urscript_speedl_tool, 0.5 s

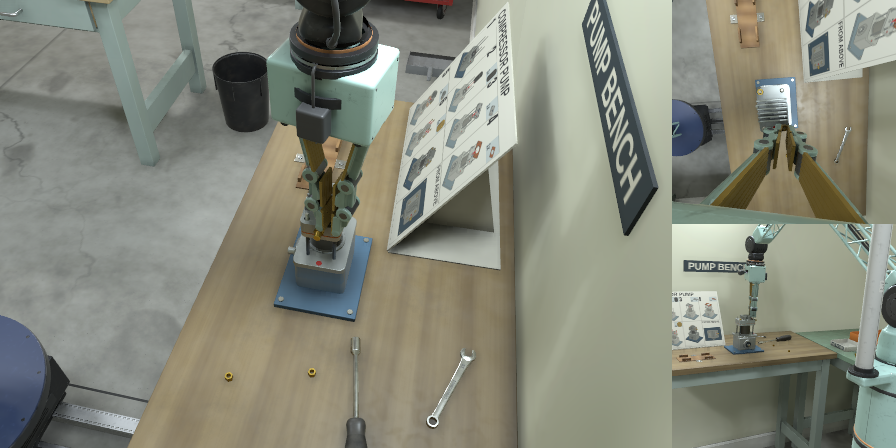R 6 534 508, 1 100 0, 91 -1 -41, 9. Base. Camera 725, 2 74 68, 100 -2 0

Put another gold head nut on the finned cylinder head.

speedl(in_tool([0.001, -0.006, -0.002, -0.01, 0.00, 0.51]), a=5)
rq_move(220)
set_base([0.000, 0.000, 0.000])
